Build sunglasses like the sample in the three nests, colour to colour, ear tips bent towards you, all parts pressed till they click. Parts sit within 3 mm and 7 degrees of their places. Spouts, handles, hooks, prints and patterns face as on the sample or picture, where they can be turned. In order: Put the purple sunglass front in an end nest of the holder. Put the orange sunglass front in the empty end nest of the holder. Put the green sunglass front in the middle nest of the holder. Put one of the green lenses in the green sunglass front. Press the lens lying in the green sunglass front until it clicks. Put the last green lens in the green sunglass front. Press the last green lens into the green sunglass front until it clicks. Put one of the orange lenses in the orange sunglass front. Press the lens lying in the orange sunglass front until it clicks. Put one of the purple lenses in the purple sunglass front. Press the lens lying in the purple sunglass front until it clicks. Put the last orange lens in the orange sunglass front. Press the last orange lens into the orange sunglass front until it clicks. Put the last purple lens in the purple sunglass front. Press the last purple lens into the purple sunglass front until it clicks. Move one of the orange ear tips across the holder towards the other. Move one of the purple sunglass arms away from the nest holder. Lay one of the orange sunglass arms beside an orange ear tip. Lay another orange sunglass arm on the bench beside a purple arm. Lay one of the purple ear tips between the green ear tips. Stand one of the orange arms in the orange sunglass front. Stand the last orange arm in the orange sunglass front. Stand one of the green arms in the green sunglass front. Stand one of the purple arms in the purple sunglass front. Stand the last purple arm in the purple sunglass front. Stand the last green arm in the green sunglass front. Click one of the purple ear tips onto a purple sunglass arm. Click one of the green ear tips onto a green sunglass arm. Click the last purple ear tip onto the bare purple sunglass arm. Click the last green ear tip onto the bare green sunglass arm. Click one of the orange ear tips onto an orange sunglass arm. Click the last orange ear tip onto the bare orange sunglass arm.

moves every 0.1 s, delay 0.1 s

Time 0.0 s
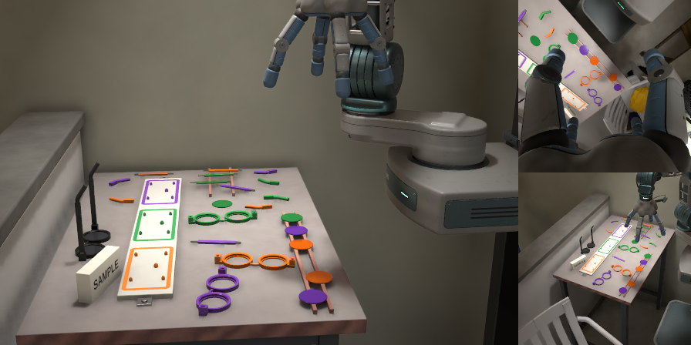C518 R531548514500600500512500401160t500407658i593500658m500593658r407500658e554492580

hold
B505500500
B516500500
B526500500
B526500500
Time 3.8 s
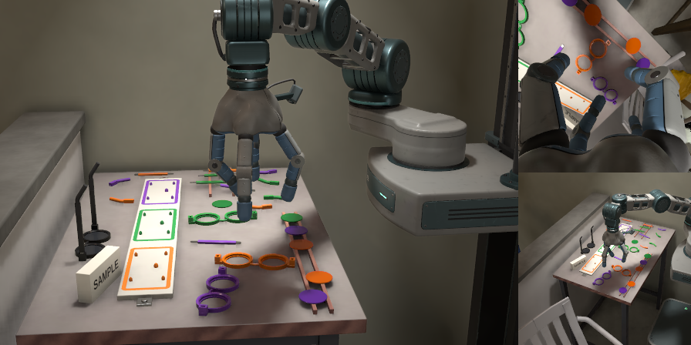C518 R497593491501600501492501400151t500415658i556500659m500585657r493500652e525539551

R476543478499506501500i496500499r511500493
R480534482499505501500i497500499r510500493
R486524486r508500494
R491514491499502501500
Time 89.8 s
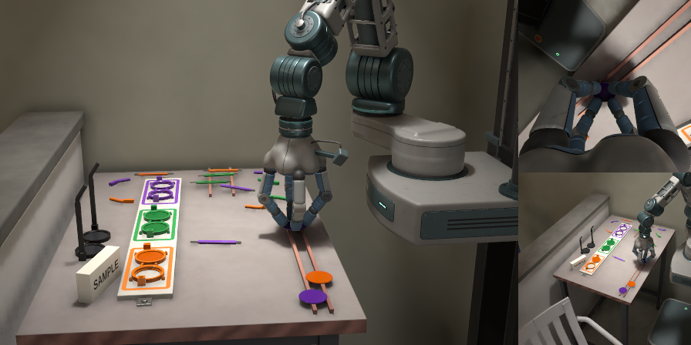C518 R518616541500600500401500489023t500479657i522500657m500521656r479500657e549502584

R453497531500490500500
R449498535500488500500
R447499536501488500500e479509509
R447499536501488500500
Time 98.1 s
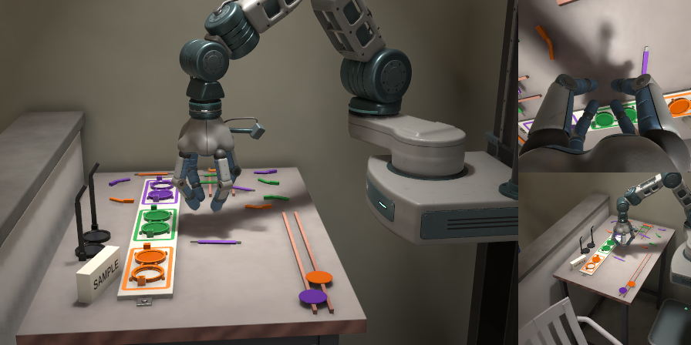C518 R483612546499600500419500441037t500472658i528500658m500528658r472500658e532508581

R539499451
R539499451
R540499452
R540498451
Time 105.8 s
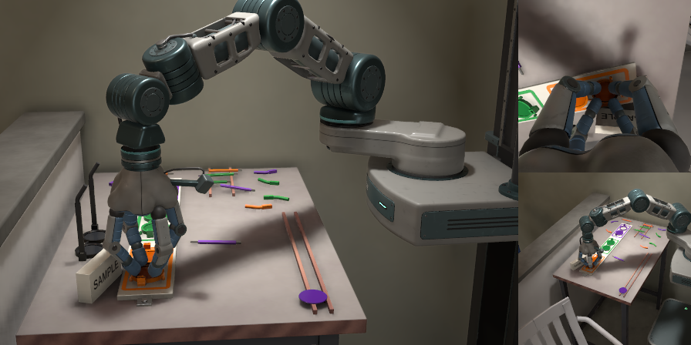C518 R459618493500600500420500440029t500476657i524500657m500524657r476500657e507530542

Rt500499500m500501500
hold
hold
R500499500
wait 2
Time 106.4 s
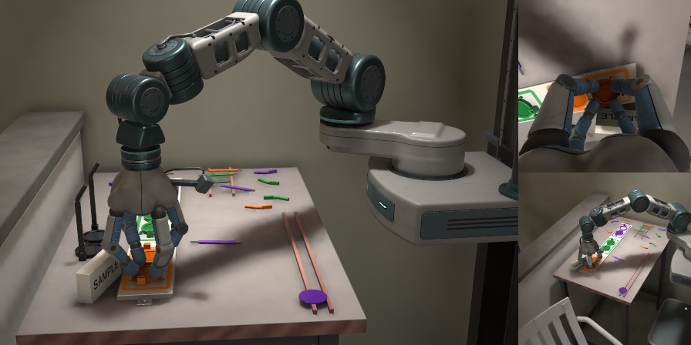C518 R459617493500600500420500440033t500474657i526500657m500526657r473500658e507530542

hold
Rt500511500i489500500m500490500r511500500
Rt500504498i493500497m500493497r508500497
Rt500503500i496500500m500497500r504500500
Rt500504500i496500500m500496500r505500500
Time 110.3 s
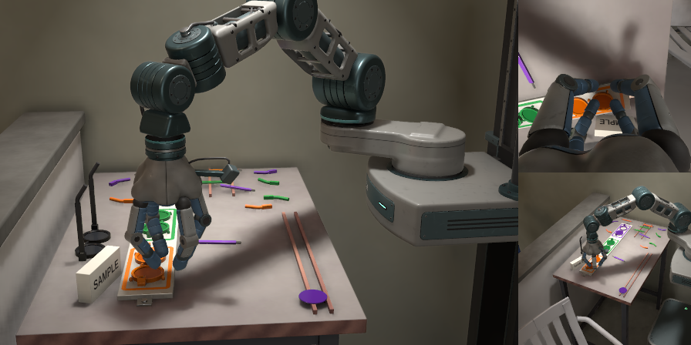C518 R474613489500600500420500440036t500472658i527500658m500528658r473500658e517523543

R556497485e527489499
R556497485500501499500
R556497486500501499500
R556498485
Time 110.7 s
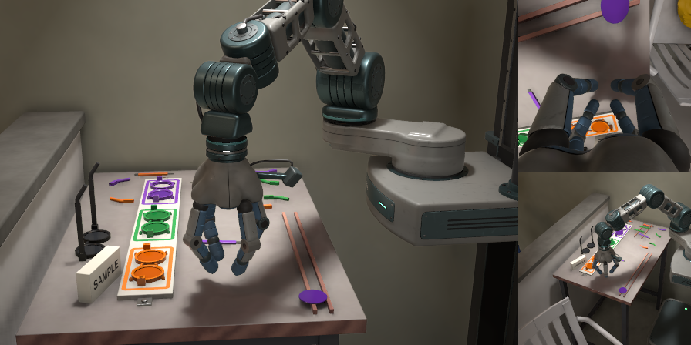C518 R497611483499600500419500442037t500472658i527500658m500528658r472500658e528518542

R553498485
R547498487500501499500
R535498491
R523499494
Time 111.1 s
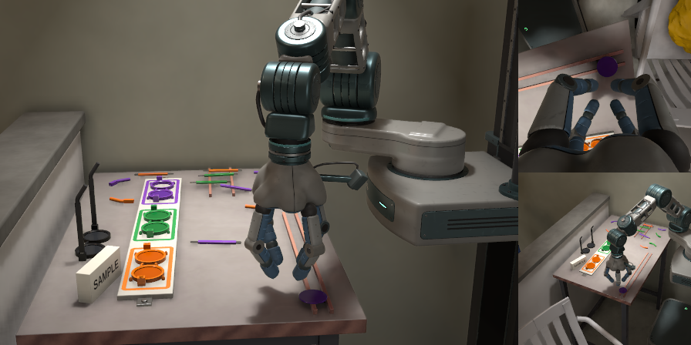C518 R518611477500600500418500442037t500472658i528500658m500528658r472500658e536516540

R512499497
R506499498
R503500499500500500500
hold
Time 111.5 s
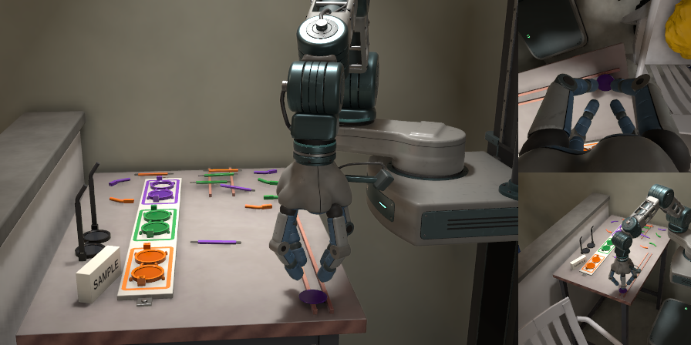C518 R523610476500600500418500443037t500472658i528500658m500528658r472500658e538515540

hold
hold
hold
R500508500
R500516500
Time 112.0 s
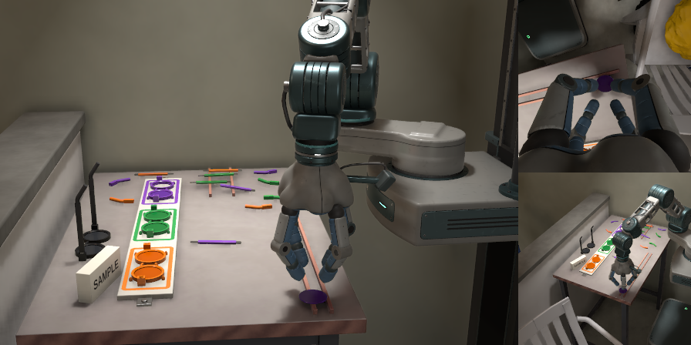C518 R523611476500600500418500443037t500472658i528500658m500528658r472500658e537516539

R501519500
R501516500
R501513500
R500510500
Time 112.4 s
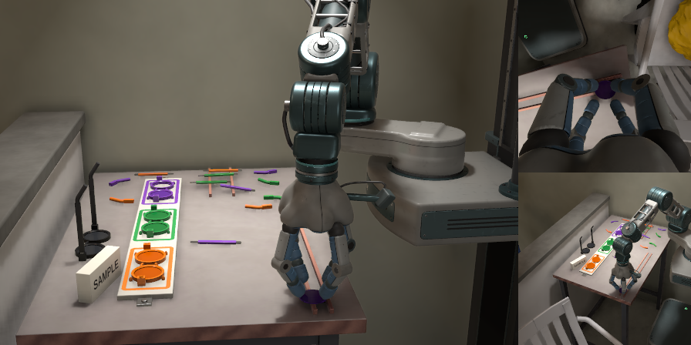C518 R523618476500600500418500443037t500472658i528500658m500528658r472500658e537518537

R500506500
hold
Ri501500500
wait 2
Rt500505500i495500500m500494500r506500500
hold
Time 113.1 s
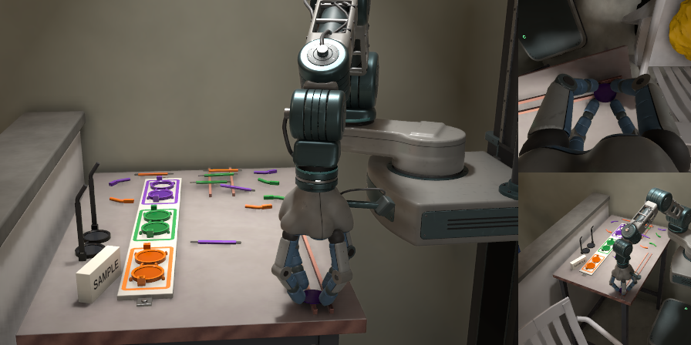C518 R523620476500600500418500443036t500472657i527500657m500528658r472500658e537519537

Rt500505500m500494500r506500500
Rt500505500i495500500m500494500r506500500
Rt500505500i495500500r505500499
Rt500501499i498500499m500496498r504500498
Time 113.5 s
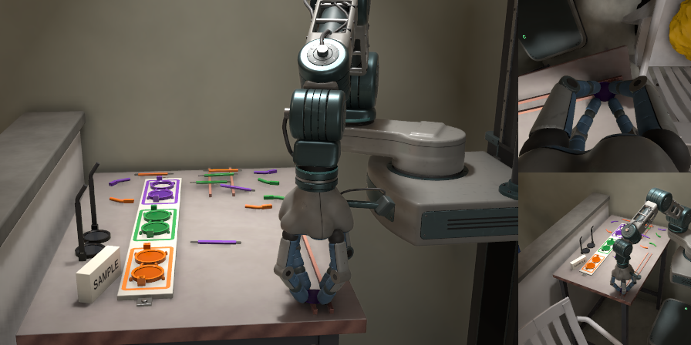C518 R523620476500600500418500443023t500478658i522500658m500521658r478500659e537519537

Rt500503498i494500497m500493496r508500496
Rt500505497i491500495m500491495r510500495
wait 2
R498493503
R495485508500499500500
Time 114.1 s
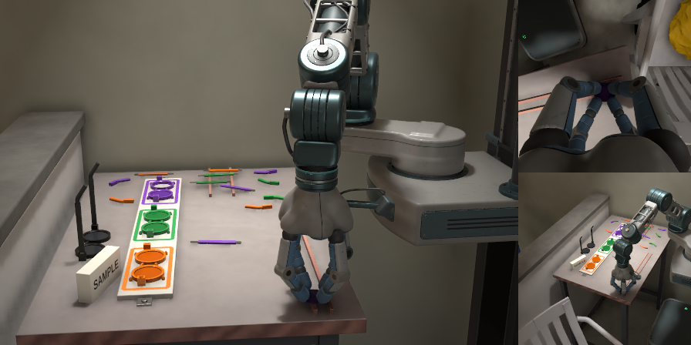C518 R523620476500600500418500443022t500479657i521500657m500520657r480500657e537518537

R487485522500498500500t500503498i494500497m500494497r507500497e499493521
R478492537500496500500
R471497549500495500500
R469498553500494500500m500493497
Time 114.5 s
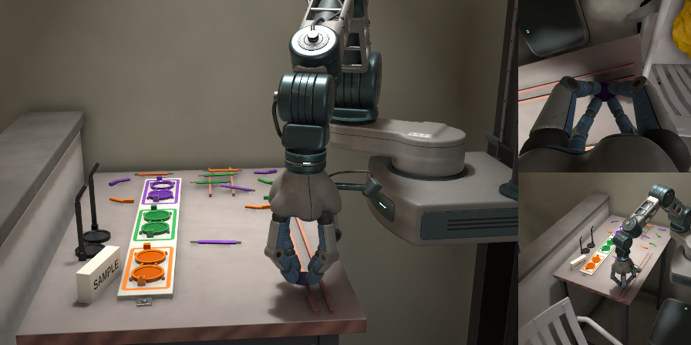C518 R517615487500600500421500439022t500479657i521500657m500520657r480500657e536514549

R468499555500494500500t500504498i493500497m500492496r508500496
R468499555501494500500t500505498i492500497m500491496r509500496
R467499555501494500500
R468500554501494500500
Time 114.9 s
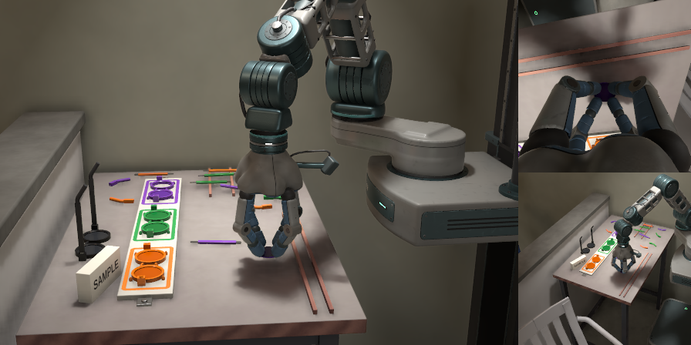C518 R503614509500600500426500433022t500479657i522500657m500520657r480500657e534510563

R467499555500494500500i491500496
R468499555500494500500e497499530
R468499555501494500500
R468500554501494500500
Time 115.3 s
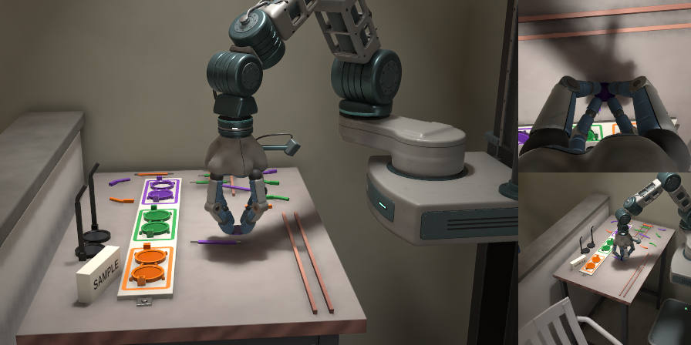C518 R490614532500600500432500426022t500479657i521500657m500520657r480500657e532509576

R467500554500494500500
R467500554500494500500
R468499555500494501500
R468499554501494501500
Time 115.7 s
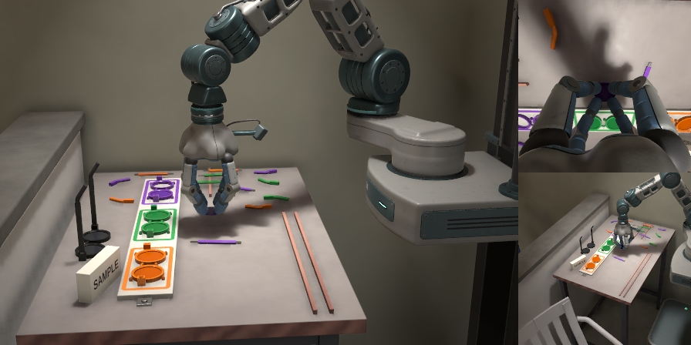C518 R476614555501600499439500421022t500479657i521500657m500520657r480500657e528509586

R468499554501494500500e489509522
R468499554501494500500
R468500555500494500500
R468500554500494501500
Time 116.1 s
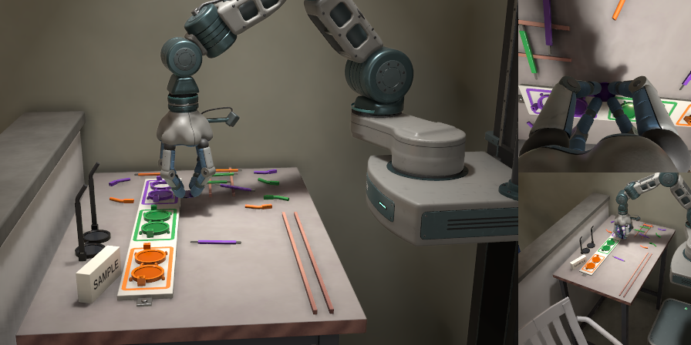C518 R463614578501600500447500415022t500479657i521500657m500520657r480500657e522513595

R471500549500494501500
R475499542501495501500
R482499529501497500500
R489500518501498500500
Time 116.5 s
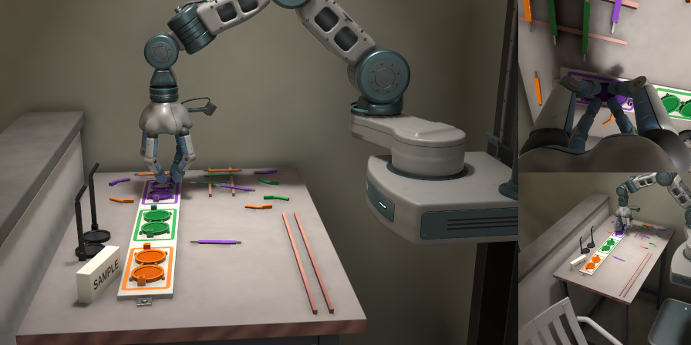C518 R452613597500600500453500412022t500479657i521500657m500520657r480500657e516517602

R494500509
R497500504
R499500501500500501500
hold
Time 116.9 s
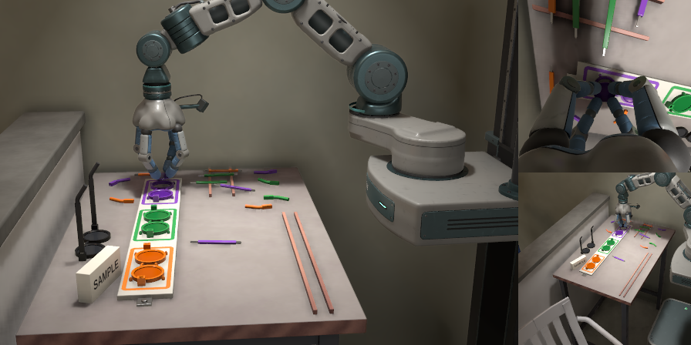C518 R449614601500600500455500411022t500479657i521500657m500520657r480500657e515518603

hold
hold
hold
R500504500
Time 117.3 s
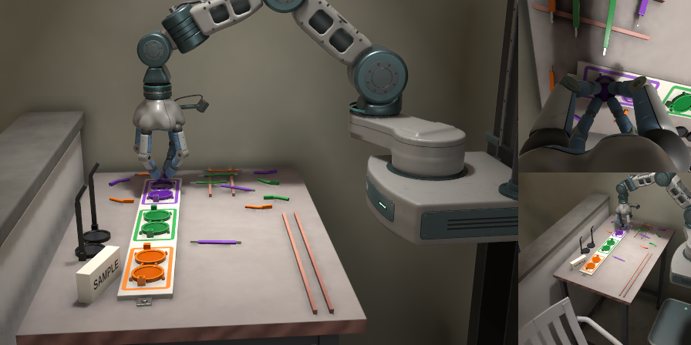C518 R449613601500600500455500411022t500479657i521500657m500520657r480500657e515518603

R500508500
R500510499
R500508499
R500505499
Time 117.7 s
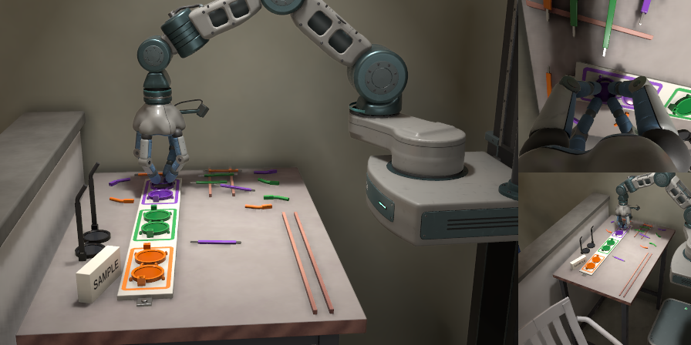C518 R449617601500600500455500411022t500479657i521500657m500520657r480500657e514519603

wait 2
R500500500
hold
Rt500504498i493500497m500492496r508500496
Rt500500499i498500498m500498498r502500498
Rt500496501i503500500m500504500r496500500
Rt500495501i505500500m500506500r494500500
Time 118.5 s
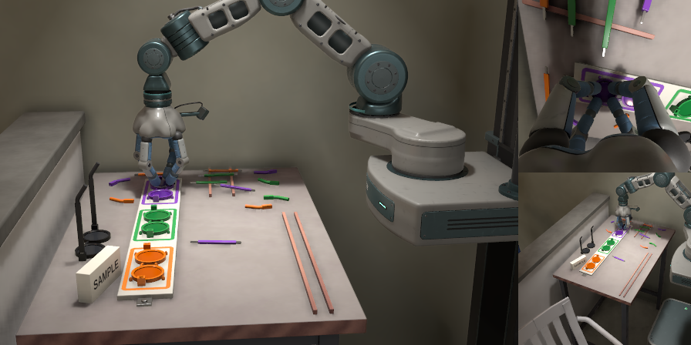C518 R449617601500600500455500411022t500479656i521500657m500520657r480500657e514520603

Ri505500501m500507501r493500501
Rm500504501r496500501
hold
R500499500
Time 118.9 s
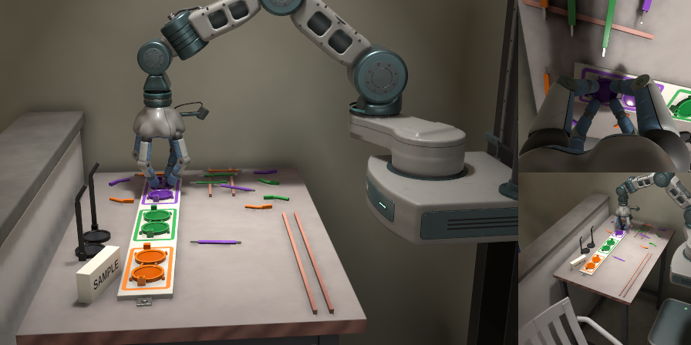C518 R449617601500600500455500411033t500474657i526500657m500526658r474500658e514520603

hold
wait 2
Rt500510500i490500500m500494499r506500499
hold
Rt500505500i495500500m500494500r506500500
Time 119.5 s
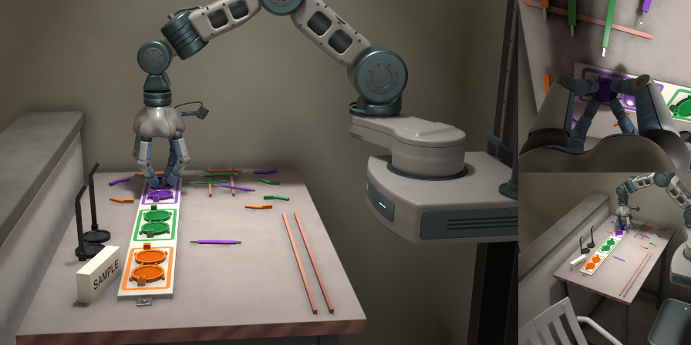C518 R449617601500600500455500411027t500478658i523500658m500524658r476500658e514519602

Rt500504500i495500500m500495500r505500500
Rt500502500m500496500r504500500
Rt500501499i499500499m500499499r501500499
Rt500504498i494500497m500494497r506500497
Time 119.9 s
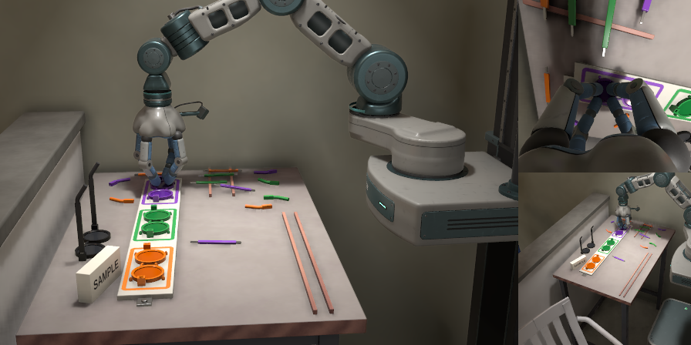C518 R449617601500600500455500411015t500484657i516500657m500518657r482500657e514520603

Rt500501500i499500500m500497500r502500500
Rt500503500i496500499m500496499r504500499
Rt500505497i492500496m500492496r508500496
Rt500499501i502500501m500501501r500500501
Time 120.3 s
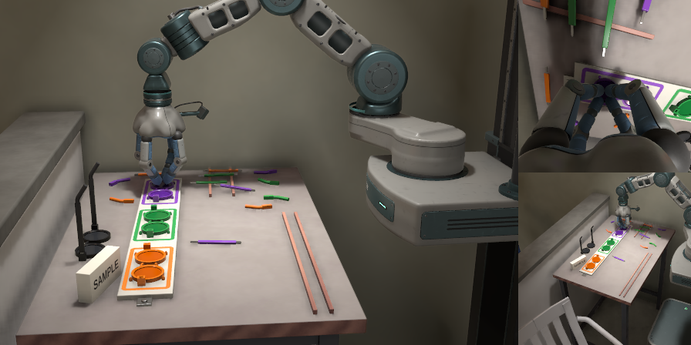C518 R449617601500600500455500411007t500487656i512500656m500514655r486500655e514519603

Rt500497501m500502502
hold
R500501500
R500503500
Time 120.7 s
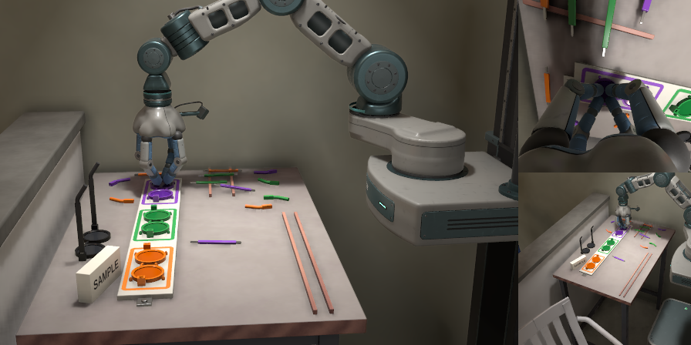C518 R449617601500600500455500411012t500484657i515500657m500516657r485500657e514520603

R500504500
R500504500
R500505500
R500506500
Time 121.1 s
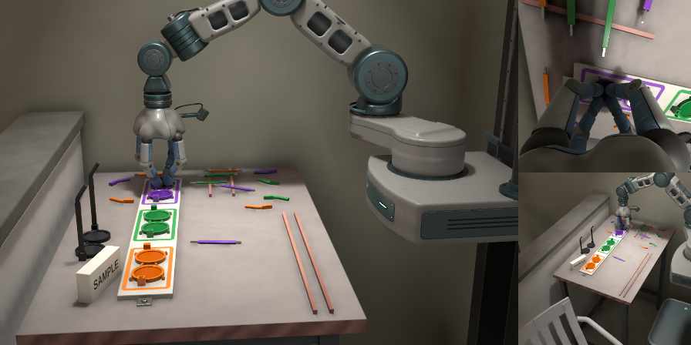C518 R449618601499600500455500411012t500484657i516500657m500516657r485500657e513520603

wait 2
R500504500
R500500500t500500501
R500496500r499500501
R500491500e504499501
R500485500e505497501
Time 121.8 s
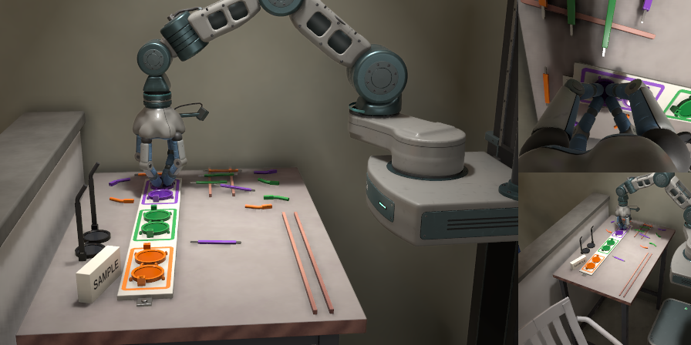C518 R449617601500600500455500411012t500484658i516500657m500516657r484500658e514520603

R500487500e504498501
R500493500t500500499r501500499e502497500
hold
hold
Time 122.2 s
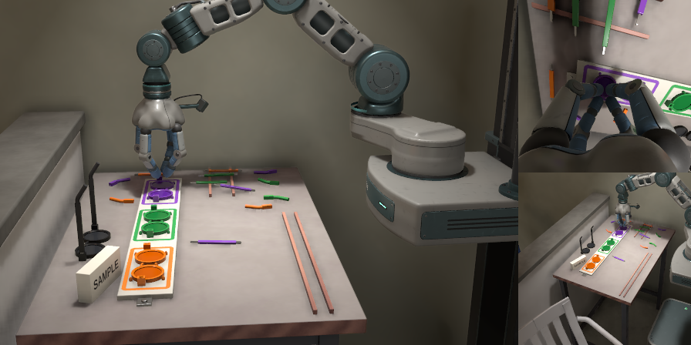C518 R449613601500600500455500411012t500484658i516500657m500516657r484500658e515518603

hold
R500507500
R500513500
R500512500
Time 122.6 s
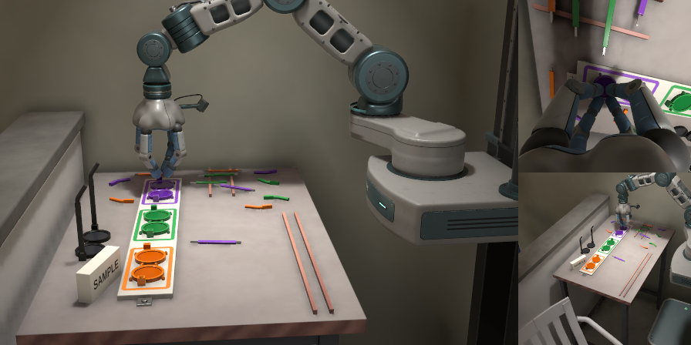C518 R449615601500600500455500411012t500484657i516500657m500516657r485500657e514519603

R500508500
R500506499
R500505500
R500505500
